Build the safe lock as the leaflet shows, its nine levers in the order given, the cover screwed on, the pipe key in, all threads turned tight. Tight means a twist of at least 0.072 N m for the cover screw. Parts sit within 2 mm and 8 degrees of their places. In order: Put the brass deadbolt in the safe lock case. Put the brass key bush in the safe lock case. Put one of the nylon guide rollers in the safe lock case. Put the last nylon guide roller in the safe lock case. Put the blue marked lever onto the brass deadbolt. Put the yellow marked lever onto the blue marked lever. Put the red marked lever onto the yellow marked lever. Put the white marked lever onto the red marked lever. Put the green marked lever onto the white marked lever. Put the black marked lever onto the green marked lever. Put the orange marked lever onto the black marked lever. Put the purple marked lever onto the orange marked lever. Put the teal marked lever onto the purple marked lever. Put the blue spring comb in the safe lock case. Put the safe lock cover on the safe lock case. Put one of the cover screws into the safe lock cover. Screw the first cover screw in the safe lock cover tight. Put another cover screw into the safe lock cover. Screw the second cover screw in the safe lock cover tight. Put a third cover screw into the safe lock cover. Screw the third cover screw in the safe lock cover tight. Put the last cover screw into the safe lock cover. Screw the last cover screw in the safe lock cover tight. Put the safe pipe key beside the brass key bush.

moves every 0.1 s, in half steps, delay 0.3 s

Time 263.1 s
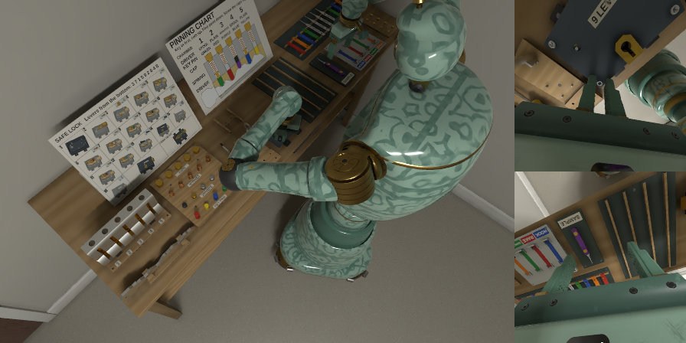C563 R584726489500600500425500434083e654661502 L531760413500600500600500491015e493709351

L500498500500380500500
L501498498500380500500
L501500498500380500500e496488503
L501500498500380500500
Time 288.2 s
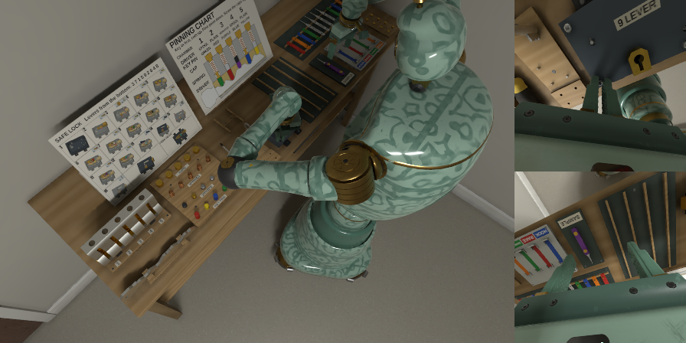C563 R584726489500600500425500434083e654661502 L531760413500600500600500506008e492707352

hold
hold
L500500500500500500511
hold
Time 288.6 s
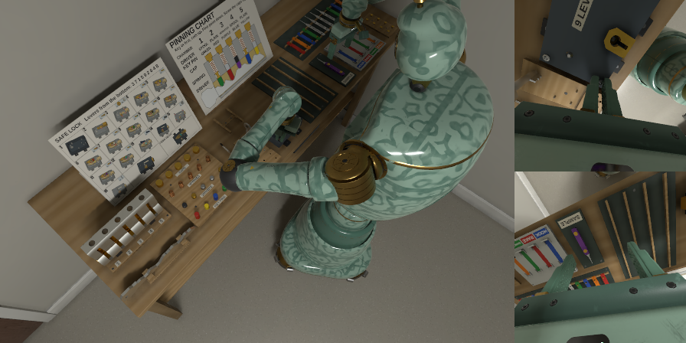C563 R584726489500600500425500434083e654660502 L531760413500600500590500457008e493709351

hold
L501500498
L501490498500496500500
L501474498500488500500
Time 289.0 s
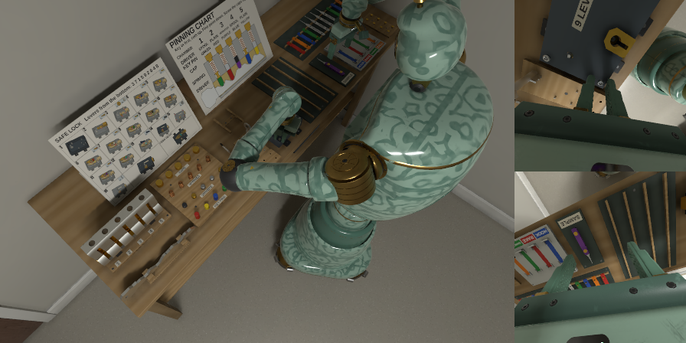C563 R584726489500600500425500434083e654660502 L530760413500600500590499457019e493709351

L495456502502472501500
L485444503500454500500
L467438507500436500500
L443440512500420500500
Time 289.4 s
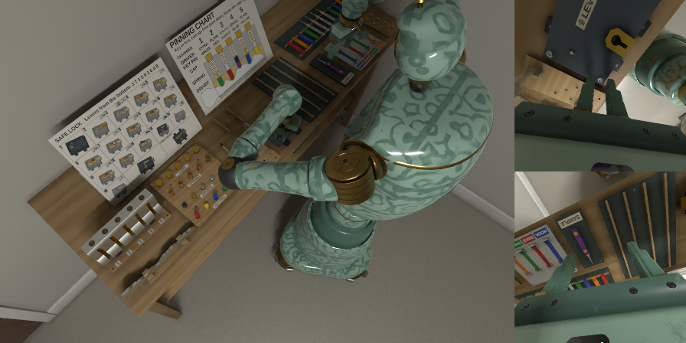C563 R584726489500600500425500434083e654660502 L530757413500600500593500463019e492707352

L425452516500414500500
L417470519499416497500
L417484519500422500500e491478488
L426494515500432500500
